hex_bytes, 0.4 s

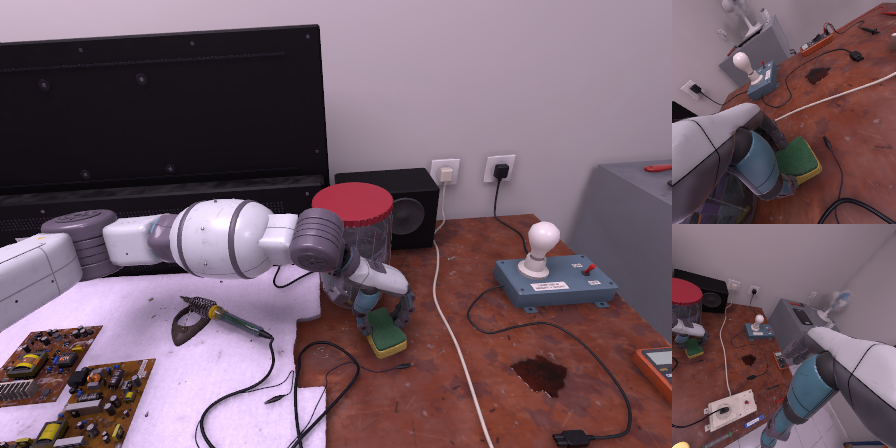R 208 118 115, 0 100 0, 67 0 74, 119, tips 21 -14 152, 30 130 154, 6 130 155. L 68 551 497, 0 100 0, -95 0 -33, 47, tips 21 -23 153, 30 -90 155, 6 -92 154. Camera 1340, -3 53 85, 100 5 0

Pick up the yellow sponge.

8008008008008008000008008008008008008008008008009496AA60A800800800BF28007ED7F880080E806800814804
